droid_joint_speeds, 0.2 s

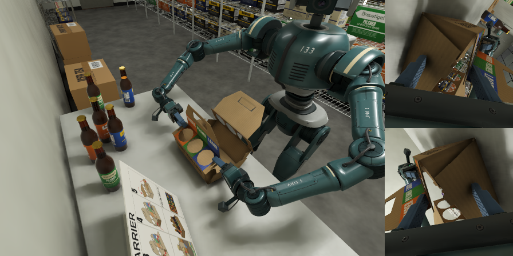R joints 72 40 -100 62 -16 68 1, 509 -131 886, -15 92 -36, -31 -39 -87, 76. L joints 72 41 -102 65 -15 65 0, 507 128 887, -12 -92 -37, 31 -39 87, 76. Torso joints 402. Base. Camera 855 501 1507, -39 -65 -65, -86 51 1

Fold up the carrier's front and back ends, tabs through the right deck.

[-0.07, 0.25, 0.11, 0.46, -0.14, -0.46, -0.42, 0.35, -0.10, 0.21, 0.13, 0.38, -0.13, -0.39, -0.47, 0.37, 0.000, 0.000, 0.000, 0.00]
